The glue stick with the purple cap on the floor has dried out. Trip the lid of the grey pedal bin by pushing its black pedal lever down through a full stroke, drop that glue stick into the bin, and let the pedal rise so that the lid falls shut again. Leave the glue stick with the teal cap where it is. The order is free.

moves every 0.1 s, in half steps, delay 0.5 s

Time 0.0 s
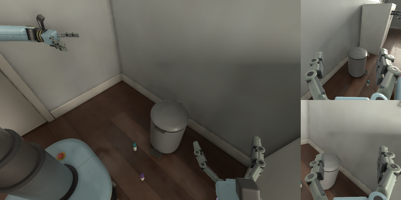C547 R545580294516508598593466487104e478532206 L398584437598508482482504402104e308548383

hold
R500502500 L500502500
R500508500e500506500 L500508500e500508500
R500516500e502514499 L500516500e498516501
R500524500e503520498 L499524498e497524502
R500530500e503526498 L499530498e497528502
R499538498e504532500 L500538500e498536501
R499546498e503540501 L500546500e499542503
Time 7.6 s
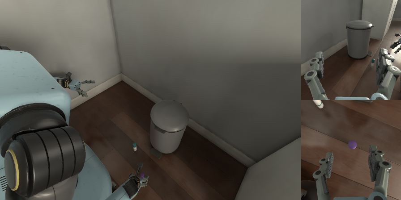C547 R486736311515589543595500468075e433641239 L398668437598508482482504402104e304620393

R505542520
R502524512
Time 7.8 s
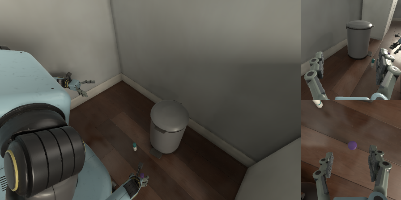C547 R487742313514589543595500468075e435643244 L398668437598508482482504402104e304620393

hold
hold
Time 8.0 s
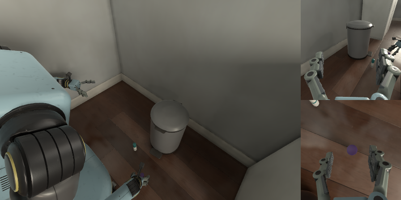C547 R489748316514589543595500468075e438646249 L398668437598508482482504402104e304620393

hold
R500500500500500500460 L500500500500500500471
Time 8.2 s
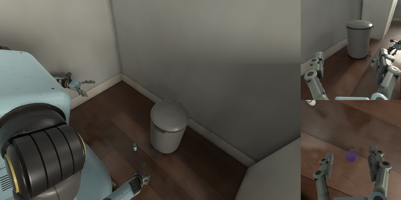C547 R489753318514589543595500468075e440648253 L398668437598508482482504402104e304620393

R500500500500500500460
R500500500500500500460
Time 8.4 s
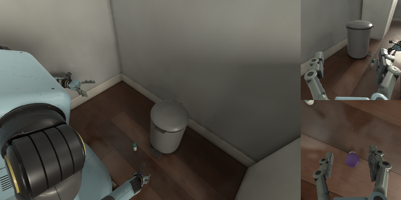C547 R490754319514589543595500468075e440649255 L398668437598508482482504402104e304620393

R500500500500500500460
R500500500500500500460
hold
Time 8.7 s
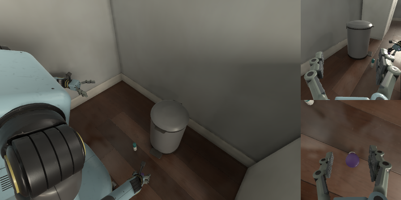C547 R489754319514589543595500468075e440649255 L398668437598508482482504402104e304620393

hold
hold
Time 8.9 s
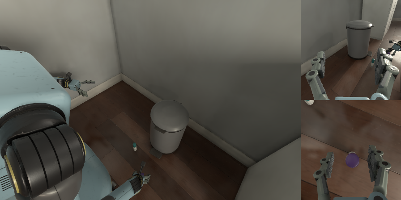C547 R490754319514589543595500468062e440649255 L398668437598508482482504402088e304620393

R499494498 L502502496
R500474496 L513512483503504501500
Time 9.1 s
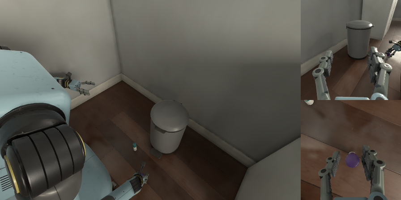C547 R489754319514589543595500468035e440649255 L398668437598508482482504402075e304620393

R500450491 L529524465505508501500
R494428494504500502500 L547538445509512504500
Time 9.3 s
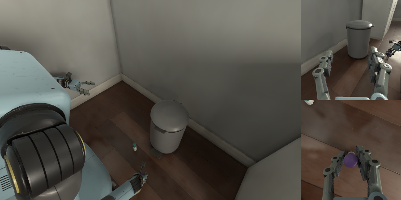C547 R490754319514589543595500468025e440649255 L398668437598508482482504402075e304620393

R489416504507500505500 L558550432510514506500
R480416537515498514500 L566560426512514509500
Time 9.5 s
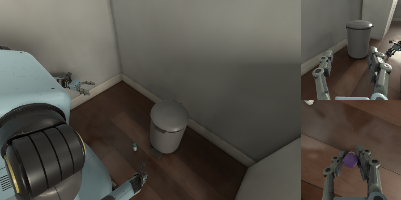C547 R490754319514589543595500468024e440648254 L398668437598508482482504402075e304620393

R469426571524496521500 L568564425513516511500
R461438596532494528500 L570564425514516513500
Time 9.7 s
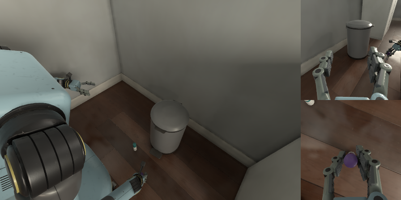C547 R489751318515589543595500468024e438647251 L400670435598508480480505402075e306623391

R454444605535494533500 L571564427515514514500
R453446607538492534500 L573564426515514514500
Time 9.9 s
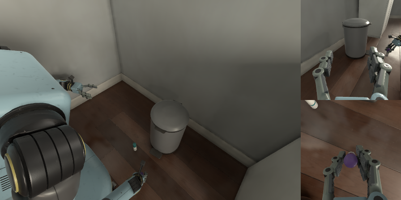C547 R489743318514589544595501468024e436645246 L405675429597510476475508403075e310630386

R453444607539492533500 L576560427513514515500
R454440605539490533500 L576558424513516518500
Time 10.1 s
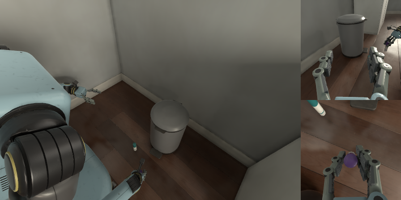C547 R486734322509587549595508469024e435644246 L412681421595514472471512405075e316636380

R455436602539490533500 L573556426513516518500
R459440593537492532500 L563552429513514518500
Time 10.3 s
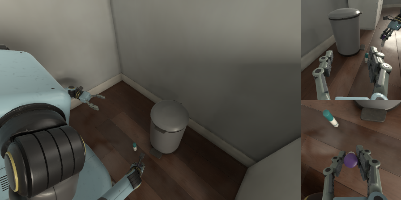C547 R482729333500581558594521472024e435646249 L419688413593519468465515408075e324642375

R463450581532494528500 L553546435512512516500
R472462564526496522500 L541532447508510514500
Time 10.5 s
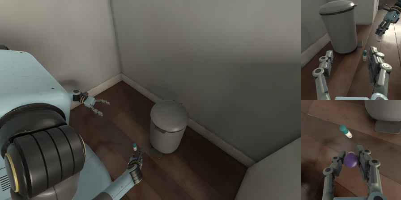C547 R477723343489573568591535478024e435647254 L427695405590525465460518410075e332647369

R480472546519496517500 L528522461504508511500
R489482525510498510500 L516512479
